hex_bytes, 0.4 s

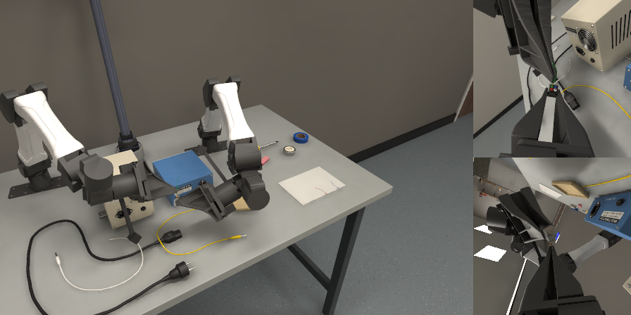R -167 527 629, 83 13 55, -52 57 64, 1. L -146 552 619, -86 40 -33, 2 66 75, 16. Camera 680, 0 56 83, 100 0 0

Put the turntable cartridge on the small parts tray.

8118017F7800800800FFF800800800800800800D35
